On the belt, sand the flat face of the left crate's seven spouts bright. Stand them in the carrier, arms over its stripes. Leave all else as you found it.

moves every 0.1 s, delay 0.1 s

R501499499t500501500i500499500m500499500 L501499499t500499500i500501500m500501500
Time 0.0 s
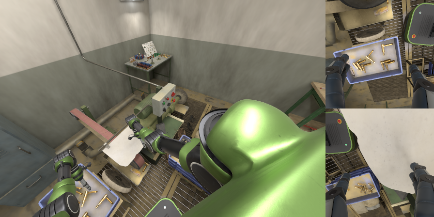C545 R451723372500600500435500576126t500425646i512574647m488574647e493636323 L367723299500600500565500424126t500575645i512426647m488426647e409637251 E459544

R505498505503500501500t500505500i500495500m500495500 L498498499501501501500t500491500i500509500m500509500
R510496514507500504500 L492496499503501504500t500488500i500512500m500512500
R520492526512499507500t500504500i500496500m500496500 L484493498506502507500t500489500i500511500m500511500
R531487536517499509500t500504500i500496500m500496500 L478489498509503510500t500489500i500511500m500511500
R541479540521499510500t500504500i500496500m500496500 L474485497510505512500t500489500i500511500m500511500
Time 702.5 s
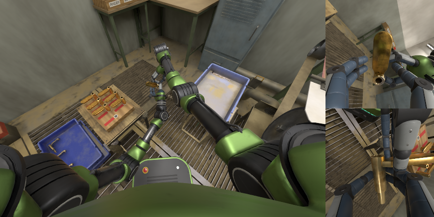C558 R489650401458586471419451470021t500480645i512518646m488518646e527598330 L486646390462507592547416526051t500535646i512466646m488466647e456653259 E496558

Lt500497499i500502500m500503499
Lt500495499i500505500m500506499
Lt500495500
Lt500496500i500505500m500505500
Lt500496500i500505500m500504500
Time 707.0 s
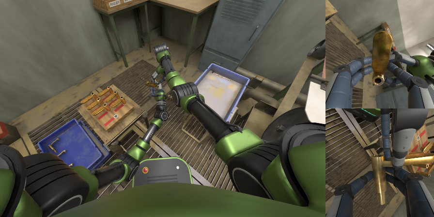C558 R489650401458586471419450470022t500480645i512518647m488518647e527598330 L486646390462508592547416526028t500523644i512477646m488479646e456653259 E496558

Rt500498500i500502500m500502500 Lt500485496i500514496m500512496
Rt500497499i500504499m500503499 L500498499t500486496
R500499498t500495500i500507500m500507500 Lt500487496
Rt500493500i500507500m500508500 Li500513496
Lt500485495i500515495m500513496
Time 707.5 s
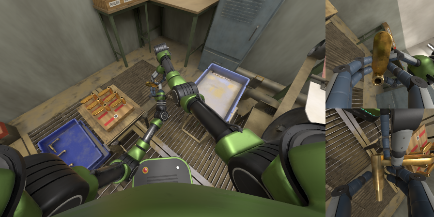C558 R489650401458586471419450470033t500474646i512524647m488524646e527598330 L486647390462508592547416527029t500524645i512477646m488478646e456653259 E496558

Rt500498500 Lt500483494i500517494m500515495
Lt500481494i500518494m500516495
Rt500501500
hold
hold
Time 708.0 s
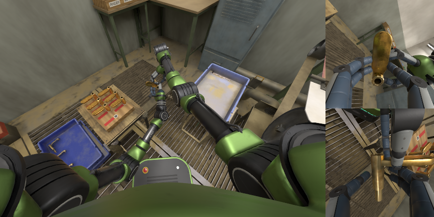C558 R489650401458586471419450470040t500470646i512527647m488528647e527598330 L486646390462508592547416527028t500523645i512477646m488478646e456653259 E496558

hold
R503495500 L499500498
R508484504 L496506496
R519474509500501500500 L492511493501499499500
R535468515500502500500 L487515488500498497500
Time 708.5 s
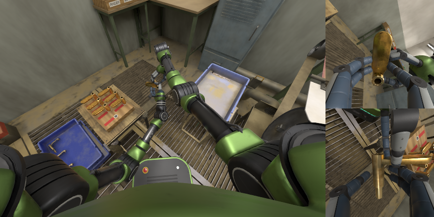C558 R490648402458586471419450470040t500471646i512528647m488528647e527597330 L485647390462508592547416527028t500523645i512477646m488478646e456653258 E496558

R551469518500504501500 L483512483500496494500
R562473520500505501500 L482507480499495491500
R568477519501506502500 L482500479499493490500
R571480518501507502500 L483495480498493489500
R573482516502508502500 L483493480497492489500
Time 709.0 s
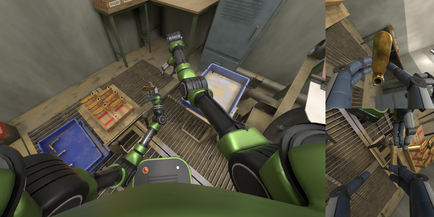C558 R510638410455586474418449474040t500471646i512528647m488528647e536593335 L479651383458513590538412530028t500523645i512477646m488478646e453654253 E496558

R573483514502508501500 L484492480496493489500
R574483512502508501500 L484492480496493489500
R574482510502509501500 L484492479496493489500
R574481508503509501500 L484492479495493489500
R574480506504510501500 L485493479495493489500
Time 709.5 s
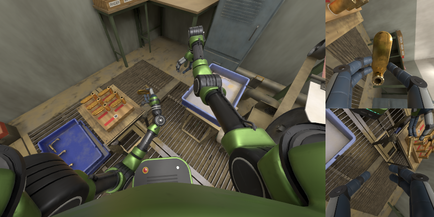C558 R538631416451585481417448483040t500471646i512528647m488528647e552591338 L472649376452524585521410538028t500523645i512477646m488478646e451655248 E496558

R573479504504510501500 L485493479494493489500
R573479503504510501500 L485494479494493490500
R573477501504510500500 L484494478493494490500
R572476499505511500500 L483495477493494490500
R572475497506511500500 L482494477493494490500
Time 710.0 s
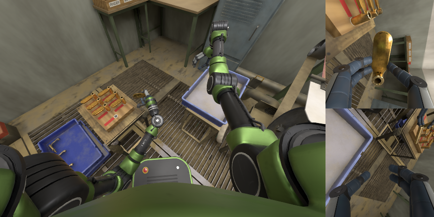C558 R566624418448585492415447491040t500471646i512528647m488528647e567589338 L466648368450538578505412547028t500523645i512477646m488478646e448655244 E496558

R571474495506511500500 L481495477493493491500
R571473494506512499500 L480495477493493491500
R570472492506512499500 L479495477492493491500
R570471490506513499500 L479495477492493491500
R569470488507513499500 L478495477492492491500
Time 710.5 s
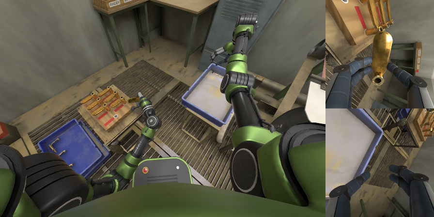C558 R593614417448585507415448500040t500471646i512528647m488528647e582586336 L459647359449552568490417555028t500523645i512477646m488478646e446655240 E496558

R569469486507513499500 L478495477493492491500
R568469484507513498500 L478496477493492491500
R567468482507513498500 L478496478492492492500
R566467480507514498500 L478496478492492492500
R565467478507514498500 L478495479492492492500
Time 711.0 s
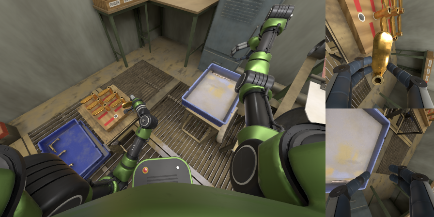C558 R620603413452585523415449510040t500471646i512528647m488528647e595582331 L451646351450565557474426562028t500523645i512477646m488478646e444655238 E496558

R564467476507514498500 L478495480493492491500
R563467474507514498500 L478494481493492491500
R563466473507515498500 L479494481493492491500
R562466471507515498500 L479494482493492492500
R561467469507515498500 L479492483493492491500
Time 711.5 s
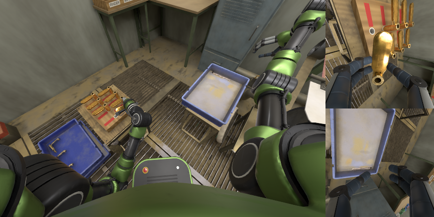C558 R645590404460583540417449522040t500471646i512528647m488528647e608578325 L442645343453576545459436565028t500523645i512477646m488478646e444655238 E496558

R560466467508516498500 L479492485493492491500
R559467465508516498500 L479491487493493491500
R558466463508516498500 L478491488493493491500
R557466461507516498500 L478490490494493491500
R555466459507516498500 L477489491494492490500
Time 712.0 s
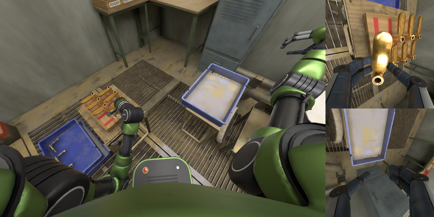C558 R669578393472579555421448534040t500471646i512528647m488528647e620573317 L435643338459585533446448566028t500523645i512477646m488478646e446655241 E496558

R554467457507516498500 L476488492494492490500
R552466456508517498500 L474487493495493489500
R551467454508517498500 L471486494495493489500
R550467452508517498500 L468486495496493489500
R549467451508517498500 L465486497496493490500
